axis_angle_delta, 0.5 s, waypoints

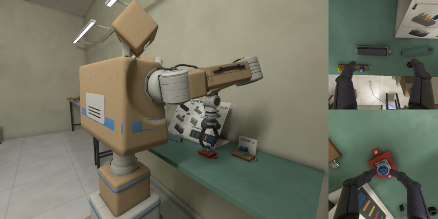R 383 -212 855, 0 0 -100, -83 55 0, 31, tips 0 -24 146, 0 24 147. L 454 280 1027, 0 0 -100, 0 -100 0, 126, tips 0 75 146, 0 -74 147. Base. Camera -309 -581 1168, 69 71 -17, 72 -69 2

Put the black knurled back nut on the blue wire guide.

right position: 0.0 -0.1 3.9; rotation: 0.06 -0.62 0.79 0.3; gripper: 3.1; thumb: 0.0 0.0 0.0; index: 0.0 0.0 0.0
left position: 0.0 0.0 0.0
base: 0.1 0.0 0.0
